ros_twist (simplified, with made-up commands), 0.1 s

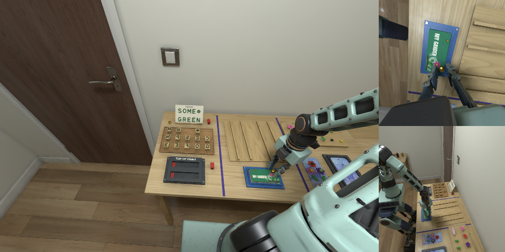R 347 -206 49, -1 0 -100, 89 45 0, 25. Base. Camera -1 141 682, 67 5 -74, 7 -100 0

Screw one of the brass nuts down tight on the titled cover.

twist: {linear: {x: 0.004, y: 0.001, z: 0.004}, angular: {x: 0.01, y: 0.00, z: 2.18}}
gripper: {position: 0.025}
cmd_vel: {linear: {x: 0.000, y: 0.000}, angular: {z: 0.00}}
